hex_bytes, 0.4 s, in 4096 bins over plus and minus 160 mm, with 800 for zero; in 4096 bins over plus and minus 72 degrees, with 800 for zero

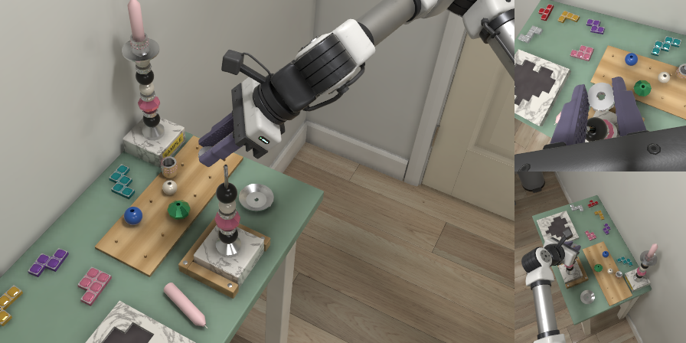R -66 716 673, -72 69 -5, -7 0 100, 25. Camera 977, 1 75 66, 100 -1 0

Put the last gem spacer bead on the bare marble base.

8426F77467F180180DD37
